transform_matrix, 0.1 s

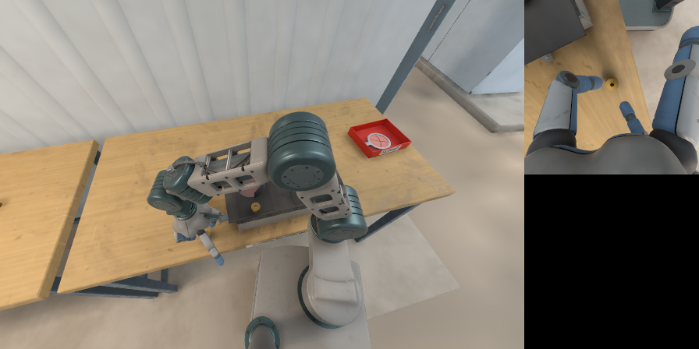R 185 396 73, 0 -1 -100, -70 71 -1, 50, tips 0 -34 157, 124 0 138, 0 35 158, -124 0 138. Base. Head 7 55. Camera 11 174 687, 56 7 -82, 13 -99 0
matrix: -0.711 -0.704 0.003 0.185 -0.704 0.711 -0.008 0.396 0.003 -0.007 -1.000 0.073; gripper: 0.050; thumb: 0.000 -0.034 0.157; index: 0.124 0.000 0.138; middle: 0.000 0.035 0.158; ring: -0.124 0.000 0.138
base: 0.000 0.000 0.000
head: 0.131 0.966

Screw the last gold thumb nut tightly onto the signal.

matrix: -0.711 -0.704 0.002 0.185 -0.704 0.711 0.001 0.395 -0.002 0.000 -1.000 0.071; thumb: 0.000 -0.035 0.157
head: 0.129 0.965
